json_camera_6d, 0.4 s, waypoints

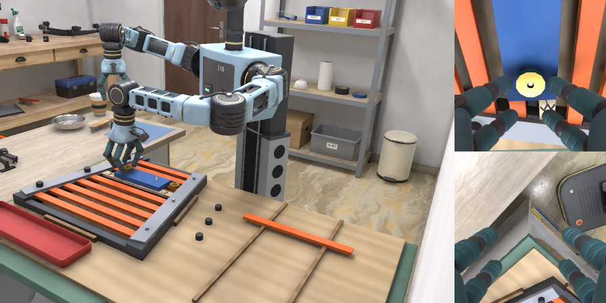R -407 -205 1486, -4 93 38, 97 -6 25, 60, tips 19 -38 131, 19 38 131, -19 37 131, -19 -38 131. L -310 36 1228, -12 90 42, -56 29 -78, 32, tips 18 23 130, 19 -24 131, -19 -20 129, -19 20 129. Base. Camera 587, 4 -92 -38
{"right": {"position": [-0.407, -0.205, 1.486], "rotation": [-0.254, -0.373, 0.892, 0.966, -0.059, 0.250], "gripper": 0.060, "thumb": [0.019, -0.038, 0.131], "index": [0.019, 0.038, 0.131], "middle": [-0.019, 0.037, 0.131], "ring": [-0.019, -0.038, 0.131]}, "left": {"position": [-0.310, 0.036, 1.228], "rotation": [0.823, 0.328, -0.464, -0.556, 0.295, -0.777], "gripper": 0.032, "thumb": [0.018, 0.023, 0.130], "index": [0.019, -0.024, 0.131], "middle": [-0.019, -0.020, 0.129], "ring": [-0.019, 0.020, 0.129]}, "base": [0.000, 0.000, 0.000]}

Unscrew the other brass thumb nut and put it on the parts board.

{"right": {"position": [-0.406, -0.205, 1.486], "rotation": [-0.254, -0.374, 0.892, 0.966, -0.059, 0.250], "gripper": 0.060, "thumb": [0.019, -0.038, 0.131], "index": [0.019, 0.038, 0.132], "middle": [-0.019, 0.038, 0.131], "ring": [-0.019, -0.038, 0.131]}, "left": {"position": [-0.295, 0.034, 1.236], "rotation": [-0.110, 0.457, -0.883, -0.994, -0.074, 0.086], "gripper": 0.033, "thumb": [0.018, 0.025, 0.131], "index": [0.019, -0.024, 0.131], "middle": [-0.019, -0.025, 0.131], "ring": [-0.019, 0.025, 0.131]}, "base": [0.000, 0.000, -0.001]}
